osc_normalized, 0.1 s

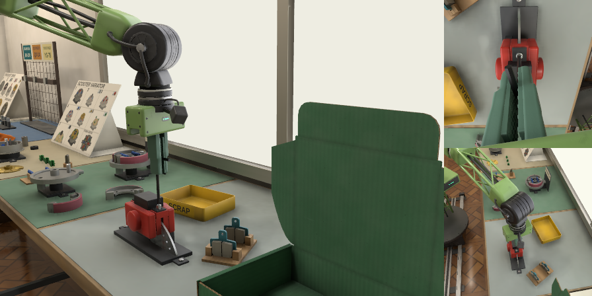R 1035 -95 156, 0 0 -100, -48 -88 0, 4. Base. Camera 1285 -922 395, -15 97 -21, 99 15 -2

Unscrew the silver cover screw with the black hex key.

[-0.001, -0.001, 0.008, 0.000, 0.000, 0.000, 1.00, 0.000, 0.000, 0.000]
